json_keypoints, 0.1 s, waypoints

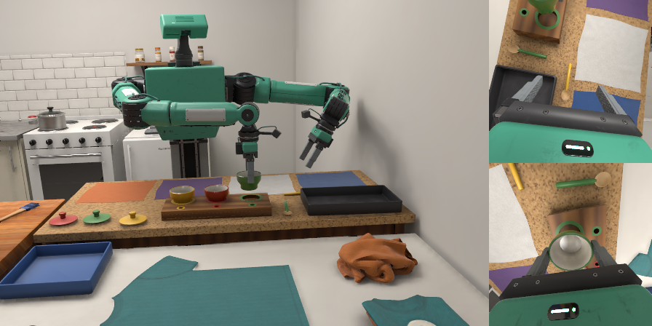R 570 190 110, 1 -1 -100, 100 -10 1, 81. L 492 407 130, -4 -50 -86, -100 10 -1, 110. Base. Camera 1919 -21 503, -96 14 -25, 15 99 -3
{"right": {"points": [568.8, 191.0, 229.6, 519.4, 195.1, 109.1, 620.4, 185.4, 110.1]}, "left": {"points": [497.2, 467.5, 233.2, 427.5, 413.3, 129.1, 556.9, 400.8, 130.2]}, "base": [0.0, 0.0, 0.000]}

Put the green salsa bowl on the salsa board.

{"right": {"points": [568.0, 194.9, 203.6, 520.4, 198.8, 83.3, 616.7, 190.2, 83.8]}, "left": {"points": [497.4, 467.1, 233.4, 427.6, 413.3, 129.2, 557.0, 400.3, 130.4]}, "base": [-0.1, 0.0, -0.001]}
